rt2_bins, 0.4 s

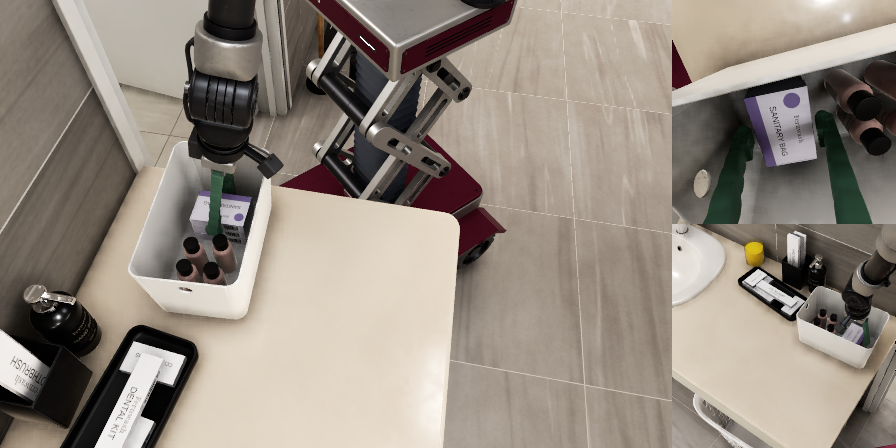R 508 185 66, 13 -14 -98, 69 73 -1, 68. Camera 644 715 794, -31 -45 -83, -83 56 0

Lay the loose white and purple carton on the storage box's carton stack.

0 124 133 172 128 128 128 74
